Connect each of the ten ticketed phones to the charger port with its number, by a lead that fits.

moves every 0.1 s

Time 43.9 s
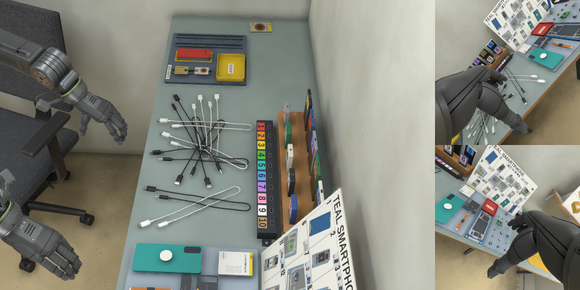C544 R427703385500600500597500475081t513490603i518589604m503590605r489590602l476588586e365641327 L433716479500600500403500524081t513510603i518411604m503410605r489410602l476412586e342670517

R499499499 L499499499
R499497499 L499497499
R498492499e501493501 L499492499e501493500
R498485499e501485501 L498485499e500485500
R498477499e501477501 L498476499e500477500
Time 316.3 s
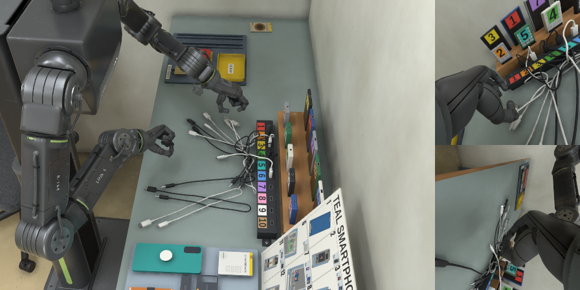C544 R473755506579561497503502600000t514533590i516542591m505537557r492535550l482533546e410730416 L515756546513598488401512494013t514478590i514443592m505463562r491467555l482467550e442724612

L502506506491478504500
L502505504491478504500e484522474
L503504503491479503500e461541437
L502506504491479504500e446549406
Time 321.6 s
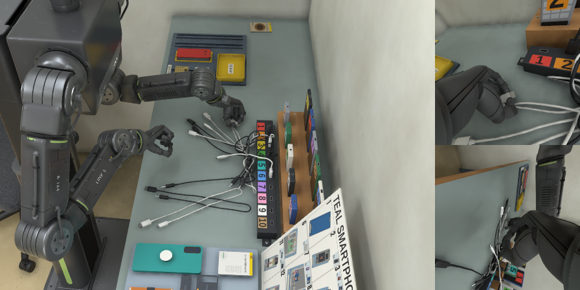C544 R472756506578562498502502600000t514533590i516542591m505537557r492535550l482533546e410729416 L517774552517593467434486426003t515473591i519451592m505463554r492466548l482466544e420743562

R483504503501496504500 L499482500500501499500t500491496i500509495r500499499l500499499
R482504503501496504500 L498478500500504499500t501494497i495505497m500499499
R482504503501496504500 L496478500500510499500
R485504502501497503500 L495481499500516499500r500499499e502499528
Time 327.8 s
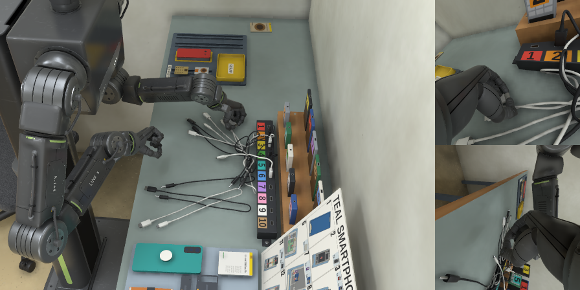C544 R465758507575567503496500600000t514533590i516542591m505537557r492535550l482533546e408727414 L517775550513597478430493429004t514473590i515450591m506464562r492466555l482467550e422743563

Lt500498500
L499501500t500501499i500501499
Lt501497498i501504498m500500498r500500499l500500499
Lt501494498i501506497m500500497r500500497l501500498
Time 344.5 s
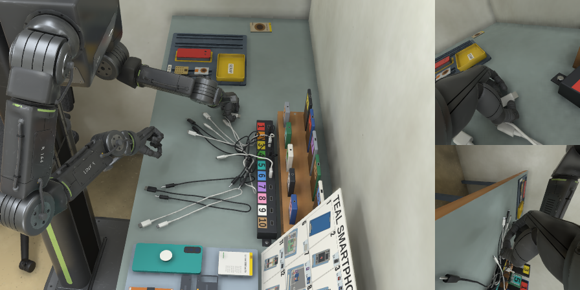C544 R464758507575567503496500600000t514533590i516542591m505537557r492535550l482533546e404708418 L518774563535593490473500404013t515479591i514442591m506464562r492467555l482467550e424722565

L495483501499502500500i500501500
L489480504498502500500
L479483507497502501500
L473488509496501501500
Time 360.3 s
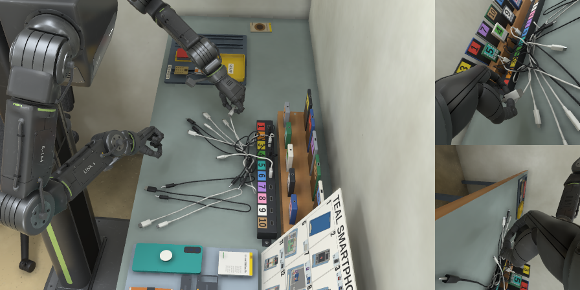C544 R465758507575567503496500600000t514533590i516542591m505537557r492535550l482533546e404708418 L515757549517598508424508564004t514474592i516452592m506463553r491464547l482465543e444698617

L503497495510518487500
L503497496509517486500
L502497497507512489500
hold
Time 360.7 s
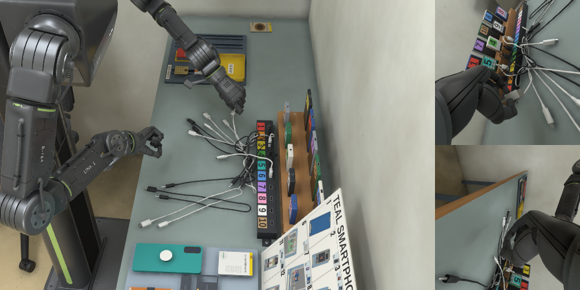C544 R465758507575567503496500600000t514533590i516542591m505537557r492535550l482533546e404708418 L517756548532594513437511577004t514474592i516452592m506463553r491464547l482465543e445697618

hold
hold
hold
R514494497499504495500
R530489494498508491500
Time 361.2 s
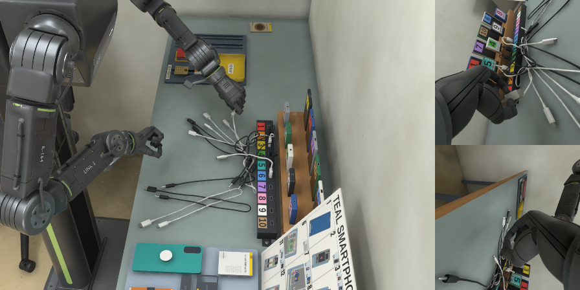C544 R465757507575566502497500600000t514533590i516542591m505537557r492535550l482533546e404708418 L517756548534593513438511578004t514474592i516452592m506463553r491464547l482465543e445697618

R545484493497512487500
R552483493496514485500
R555484495496515484500
R557486497496515483500
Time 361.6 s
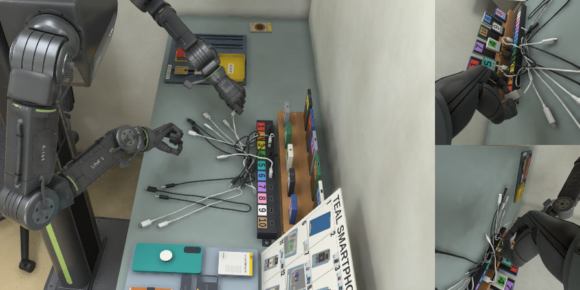C544 R482752505584554489511503599000t514533590i516542591m505537557r492535550l482533546e404712425 L517756548533593513438511578004t514474592i516452592m506463553r491464547l482465543e445697618

R558488500496515483500
R559490503496515483500
R560493507496515483500e515518557
R561496510496514484500e521515559
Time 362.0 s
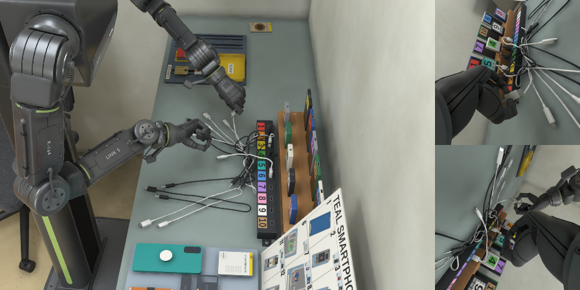C544 R501748505589536472528504596000t514533590i516542591m505537557r492535550l482533546e407719441 L517756548533593513438511578004t514474592i516452592m506463553r491464547l482465543e445697618

R560499513496514484500e534511553
R558501514496513485500e542507548
R551502513496512487500e544503539
R542501512497509489500
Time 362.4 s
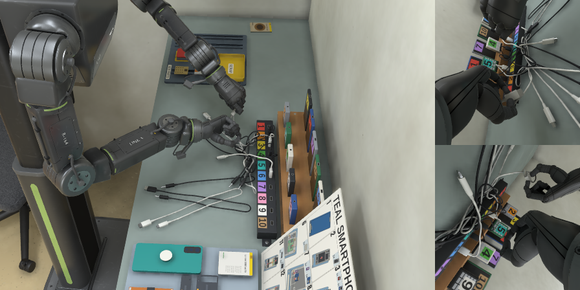C544 R521748509588520457543502590000t514533590i516542591m505537557r492535550l482533546e418722457 L517756548533593513438511578004t514474592i516452592m506463553r491464547l482465543e445697618

R526500508 L499499499
hold
R503500501500501499500
hold
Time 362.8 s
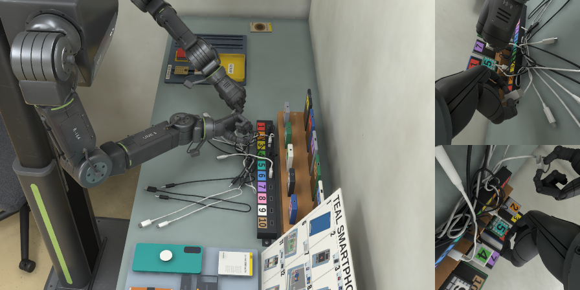C544 R528748511587514453548501588000t514533590i516542591m505537557r492535550l482533546e425721462 L517756548533593513438511578004t514474592i516452592m506463553r491464547l482465543e445697618

R499500499
hold
R495499495 L500499499499499500500
R487497487 L499500500498497501500
R480496480 L499500500497494502500
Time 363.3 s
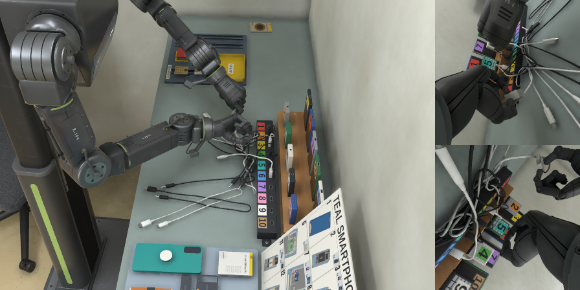C544 R527748510587514452548500588000t514533590i516542591m505537557r492535550l482533546e424721461 L517756548533593513438511578004t514474592i516452592m506463553r491464547l482465543e445697618

R476495475 L498501501496491503500
R475496474 L498501502495487504500
R475496473 L499502503493484505500
R475496474 L499502503492481506500e492509493
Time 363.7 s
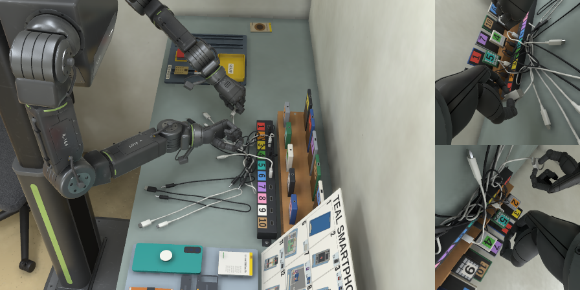C544 R519747502587514453548500588000t514533590i516542591m505537557r492535550l482533546e416722453 L517757549527596511428513568004t514474592i516452592m506463553r491464547l482465543e443699616

R475495474 L499503504491480507500
R479496478 L499503504491479507500
L498503504490479507500
L499503505491479507500
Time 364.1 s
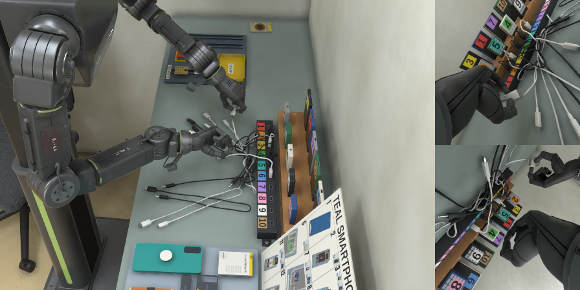C544 R512746494587514453548500588000t514533590i516542591m505537557r492535550l482533546e409720446 L517758550518598506413513548004t514474592i516452592m506463553r491464547l482465543e440702614

R498499498 L499503505491479507500
L499503505491479507500
L498503505490478507500
L498503505490478507500
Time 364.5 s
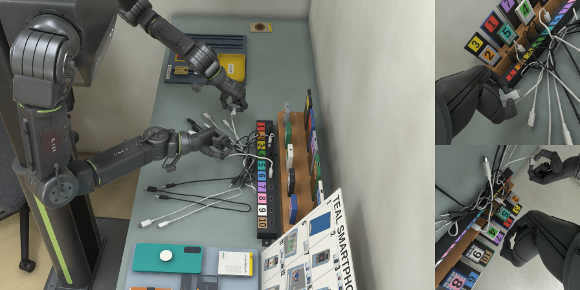C544 R512746494587514452548500588000t514533590i516542591m505537557r492535550l482533546e409720446 L516759552509600498403509525004t514474592i516452592m506463553r491464547l482465543e436706610

L498504505491478506500
L499504505491479506500
L499504505491478505500
L499504506491478505500
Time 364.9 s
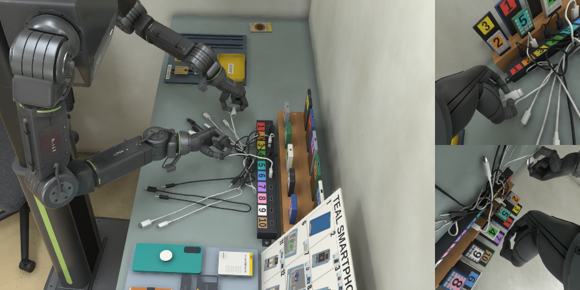C544 R512746494587514452548500588000t514533590i516542591m505537557r492535550l482533546e409720446 L516760553504599490400504502004t514474592i516452592m506463553r491464547l482465543e432709606

L499504505491478505500
L498504506492478505500
L499504506492478504500
L499505507492477503500
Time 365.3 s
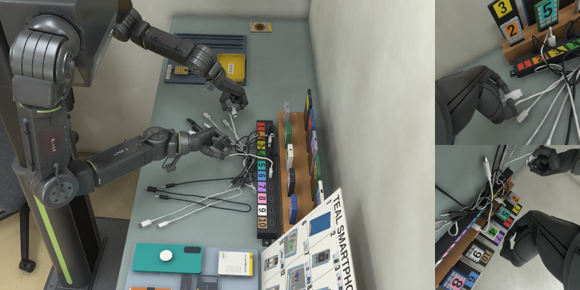C544 R512746494587514452548500588000t514533590i516542591m505537557r492535550l482533546e409720446 L516762555502598479403496474004t514474592i516452592m506463553r491464547l482465543e429713600

L499506507492477503500
L499506507492477502500e491508482
L499505507493477502500
L499505507493477501500
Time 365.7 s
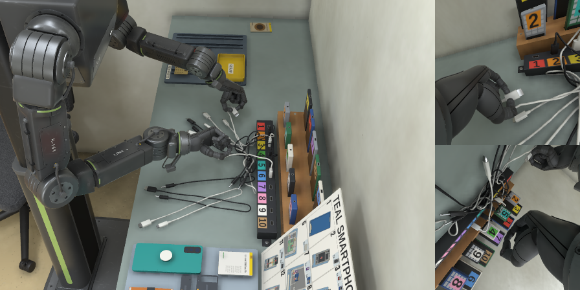C544 R512745494587514452548500588000t514533590i516542591m505537557r492535550l482533546e409720446 L516764557506595471413490451004t514474592i516452592m506463553r491464547l482465543e426715594

L500506508493477501500
L500507507494477501500
L500508508494477501500
L500509507494477500500
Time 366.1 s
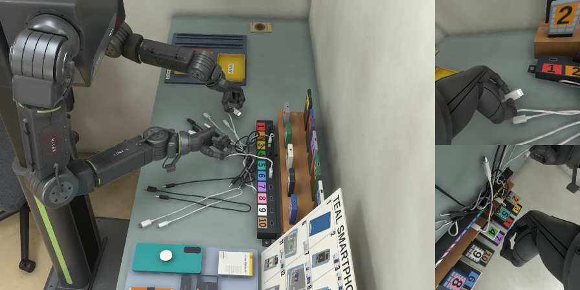C544 R512746494587514452548500588000t514533590i516542591m505537557r492535550l482533546e409720446 L516766560513593466429484431004t514474592i516452592m506463553r491464547l482465543e423718587

L499511506495479500500
L499512505496483500500
L499514504497487500500
L499513503498491500500e501501493
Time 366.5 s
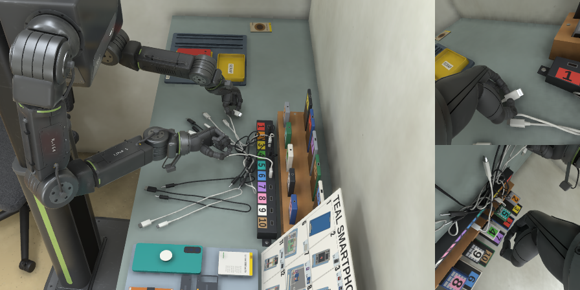C544 R512746494587514452548500588000t514533590i516542591m505537557r492535550l482533546e409720446 L517770561519591464444480420004t514474592i516452592m506463553r491464547l482465543e422720580

L499512502499493500500e503500499
L499508501499495500500t500496498i500503498e503499503
Lt501500500i500501500
Lt500501500i500499500
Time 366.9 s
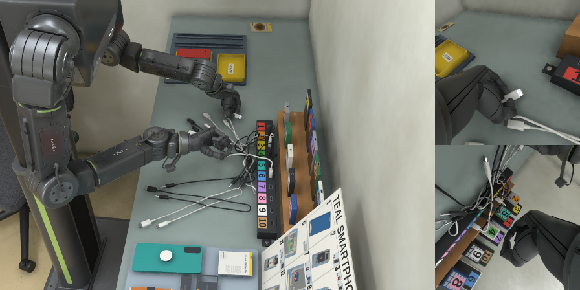C544 R512746494587514452548500588000t514533590i516542591m505537557r492535550l482533546e409720446 L517773562522591464451479416004t514474592i515452592m506463553r491464547l482465543e423720580

Lt500502500i500498500
Lt500503500i500497500
Lt500504500i500494500m500500501r500501501l500500501
Lt499507500i499490500m500501505r500501504l501502502
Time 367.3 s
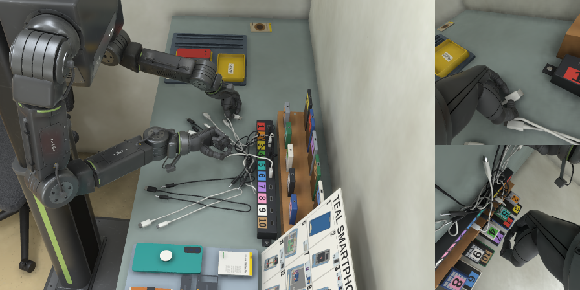C544 R512746494587514452548500588000t514533590i516542591m505537557r492535550l482533546e409720446 L517774562522591464451479415008t515477592i516450592m506463553r491464547l482465543e423720580

Lt500503499i499492500m500502506r500501503l500502504
Lm500501506r500501506l500501503
Lt500499499m500500505l500500502
L500497500r500501504l501500501
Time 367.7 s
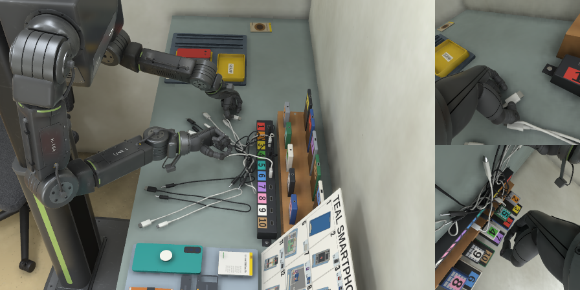C544 R512746494587514452548500588000t514533590i516542591m505537557r492535550l482533546e409720446 L517774562522591464451479415015t514480591i515441592m506464560r492466553l482467547e423720580

L499491500r500500502l501500501
L500485500501501500500l500500501
L499480500502502500500l500500501
L500480500505506501500l500500501
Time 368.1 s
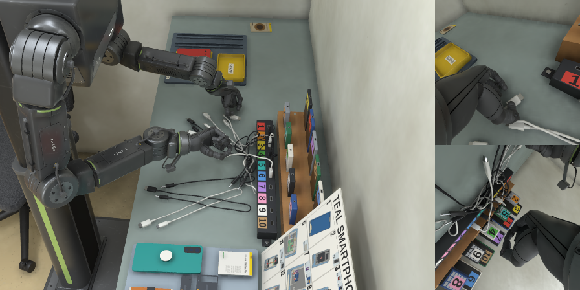C544 R512746494587514452548500588000t514533590i516542591m505537557r492535550l482533546e409720446 L517770562522591465450479416015t514480591i515441592m506464562r492466555l482467548e423720580

L500483500510510503500l500500501
L500488500511510504500l500500501
L499493499508507503500l500500501
L499497500
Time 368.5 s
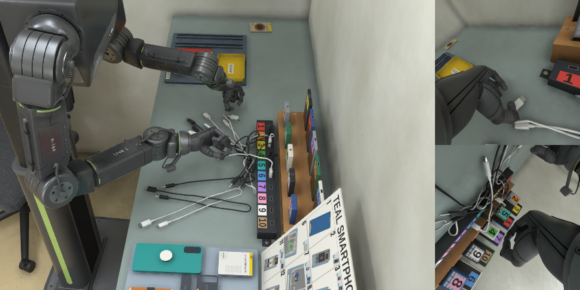C544 R512746494587514452548500588000t514533590i516542591m505537557r492535550l482533546e409720446 L517766563516594471443485419015t514480591i515441592m506464562r492466555l482467549e425719583

Ll501500501
hold
hold
L500498499505506502500
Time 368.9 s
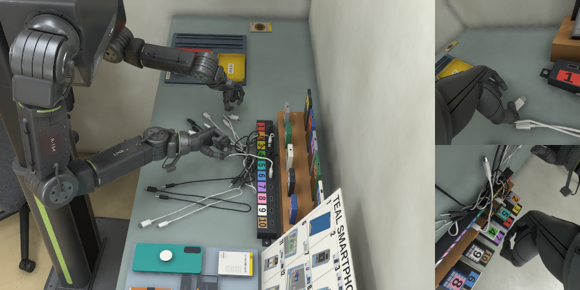C544 R512746494587514452548500588000t514533590i516542591m505537557r492535550l482533546e409720446 L517765563515595473442486420015t514480591i515441592m506464562r492466555l482467550e425719583

L500496499511511504500
L500494499515516505500
L499494499516518505500t500499500i500501500e507500500
L499495499514520504500e500502494
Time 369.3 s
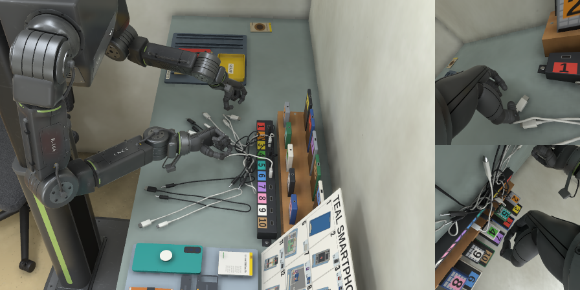C544 R512746494587514452548500588000t514533590i516542591m505537557r492535550l482533546e409720446 L517764563506599486430495429014t514480591i515442592m506464562r492466555l482467550e428719585

L500496499512521503500e497501496
L500497499509523502500e498498507
L500498500506524501500
L500499500504525501500
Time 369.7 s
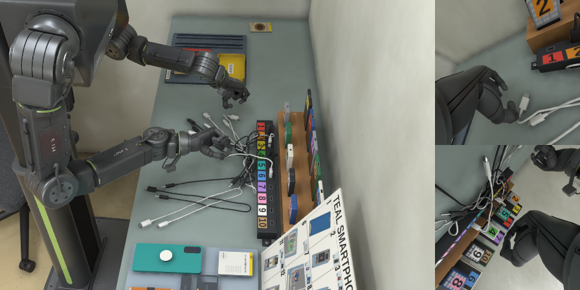C544 R512746494587514452548500588000t514533590i516542591m505537557r492535550l482533546e409720446 L517763563501600496414499449014t514479591i515442592m506464562r492466555l482467550e427718586

L500499500503525500500
L500499499502525500500
L500499499501525500500
L500499499500525500500
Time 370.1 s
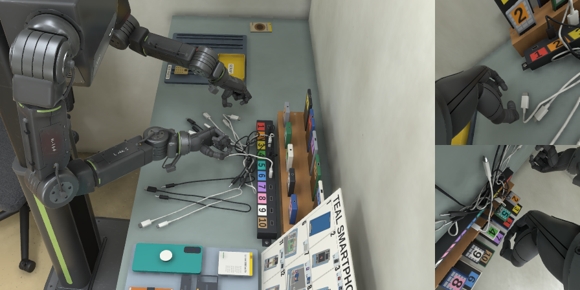C544 R512746494587514452548500588000t514533590i516542591m505537557r492535550l482533546e409720446 L517763563500600498404500473014t514479591i515442592m506464562r492466555l482467550e428715595

L500499500500525500500
L501499500500525499500
L500499500500525500500
L501499499499525500500
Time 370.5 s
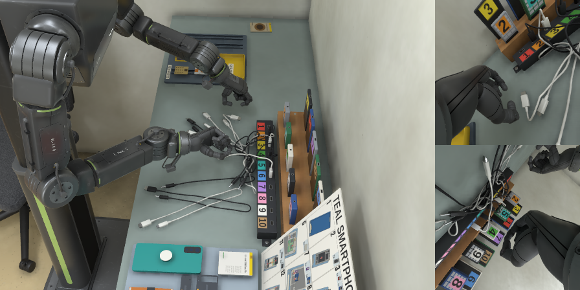C544 R512746494587514452548500588000t514533590i516542591m505537557r492535550l482533546e409720446 L518763563500600499400500504014t514479591i515442592m506464562r492466555l482467550e431710604

L501499499499525500500
L501499499500525499500
L500499499500525499500
L500499500500525499500
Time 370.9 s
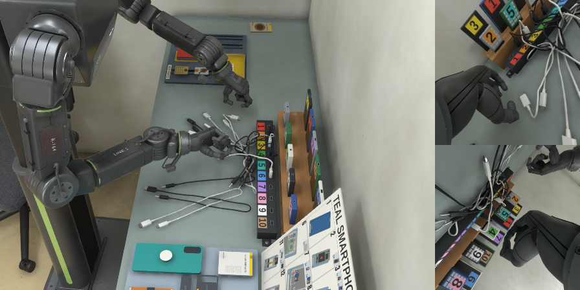C544 R512746494587514452548500588000t514533590i516542591m505537557r492535550l482533546e409720446 L518763563500600498404501529014t514479591i515442592m506464562r492466555l482467550e436704613

L500499500500525500500
L500499500500525500500
L501498499500525500500
L501499499500525500500
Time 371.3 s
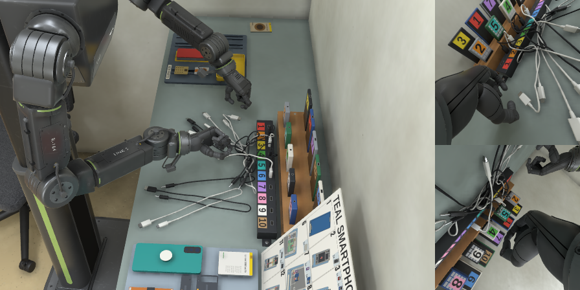C544 R512746494587514452548500588000t514533590i516542591m505537557r492535550l482533546e409720446 L518763562500600499419501558014t514479591i515442592m506464562r492466555l482467550e443696619

L501499498500525500500
L501499498500525500500
L501499498499525500500
L501499498499525500500
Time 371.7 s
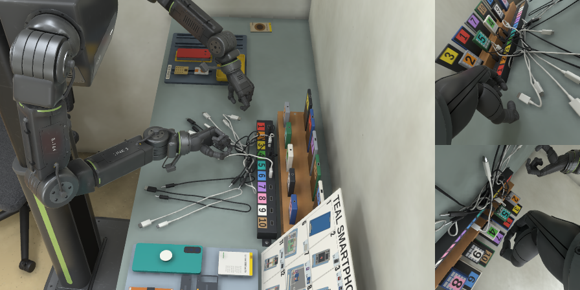C544 R512746494587514452548500588000t514533590i516542591m505537557r492535550l482533546e409720446 L519763562499600499438501578014t514479591i515442592m506464562r492466555l482467550e450691621

L502499498499525500500
L502499497499526500500
L501499497499526500500
L501499496499526500500
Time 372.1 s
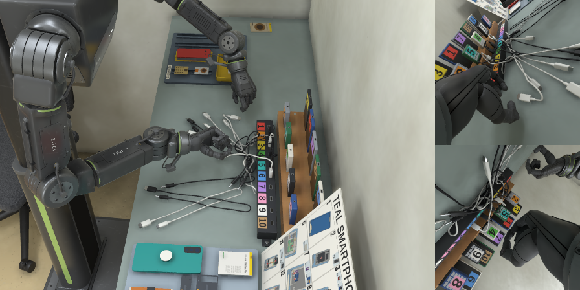C544 R512746494587514452548500588000t514533590i516542591m505537557r492535550l482533546e409720446 L520763562499600498463502593014t514479591i515442592m506464562r492466555l482467550e456690620

L501499496499525500500
L501499497500525500500
L502499497500525500500
L502499498500526500500
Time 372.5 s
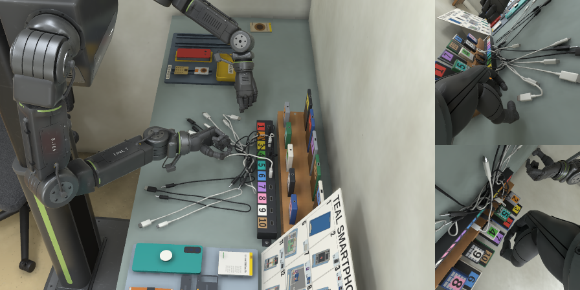C544 R512746494587514452548500588000t514533590i516542591m505537557r492535550l482533546e409720446 L520763561498600498487502599014t514479591i515442592m506464562r492466555l482467550e460691616

L501500497500526499500
L501500497501525499500e520500485
L501499497501525499500
L502499497501525499500
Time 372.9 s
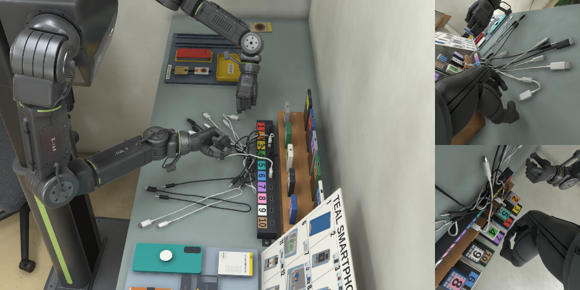C544 R512746494587514452548500588000t514533590i516542591m505537557r492535550l482533546e409720446 L521764560499600498520502598014t514479591i515442592m506464562r492466555l482467550e466692611

L502499497501524499500
L501499497501522499500e520495487
L501499498501518499500
L500499498501512499500
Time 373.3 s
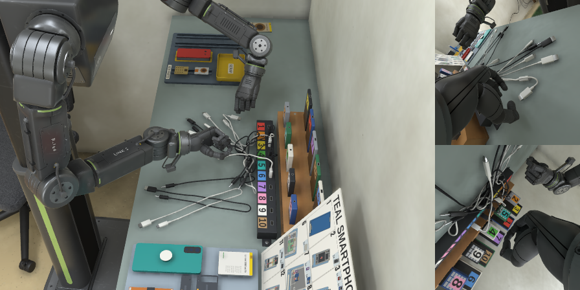C544 R512746494587514452548500588000t514533590i516542591m505537557r492535550l482533546e409720446 L522764559500600499543501590014t514479591i515442592m506464562r492466555l482467550e473691607

hold
hold
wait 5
L498499499
hold
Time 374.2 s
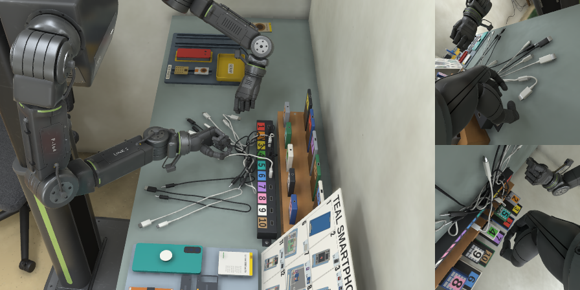C544 R512746494587514452548500588000t514533590i516542591m505537557r492535550l482533546e409720446 L522764559500600500546500589014t514479591i515442592m506464562r492466555l482467550e474690606

hold
hold
L495504499500498499500i500501500e498499503
L491509500499495499500
L486514500499492498500t500497499i500503499
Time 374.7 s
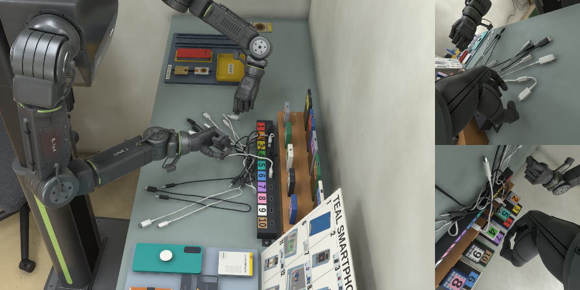C544 R512746494587514452548500588000t514533590i516542591m505537557r492535550l482533546e409720446 L521765559501600500544500590013t514479591i515443592m506464562r492466555l482467550e473690607

L484518501499491498500t500499500i499500500
L487519500499493498500
L492519500499495498500i500499500
L496516499
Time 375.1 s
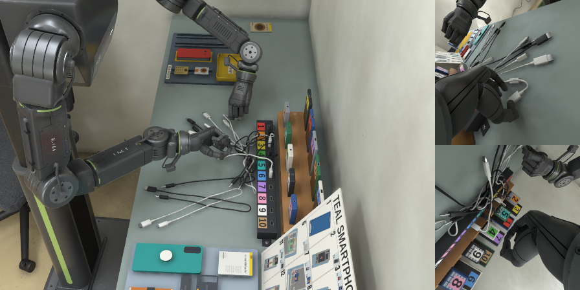C544 R512745494587514452548500588000t514533590i516542591m505537557r492535550l482533546e409720446 L517771559503600498536501593012t514478591i514443592m506464562r492466555l482467550e469693609

L498513499
L499509499
L499506499
L499503500
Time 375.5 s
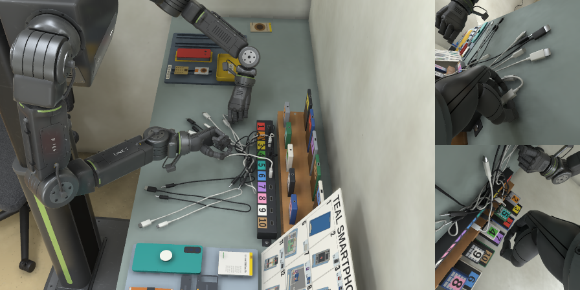C544 R512746494587514452548500588000t514533590i516542591m505537557r492535550l482533546e409720446 L517775559503600498535501594012t514478591i514443591m506464562r492466555l482467550e468694607

hold
L499501500
Lt500497500i500502501
Lt500495500i500504501
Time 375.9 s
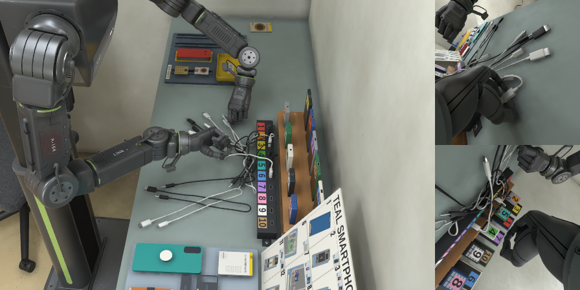C544 R512746494587514452548500588000t514533590i516542591m505537557r492535550l482533546e409720446 L517775559503600498535501594012t514478590i514443591m506464562r492466555l482467550e468694607

hold
Li500504501
Li500504501
Li500504501
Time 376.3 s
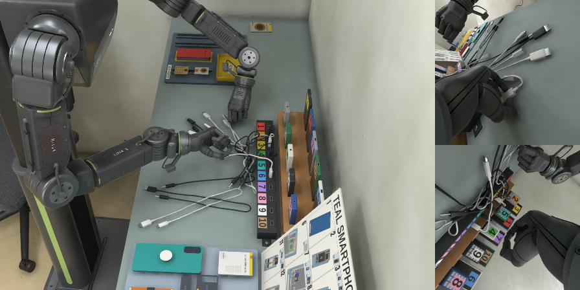C544 R512746494587514452548500588000t514533590i516542591m505537557r492535550l482533546e409720446 L517775559503600498535501594005t514473590i515447591m506464562r492466555l482467550e468694607

Lt500502500i500501500
Lt501498499i501504499m500500499r500500499l500500499
Lt501495497i501506497m500500497r500500497l500500498
hold
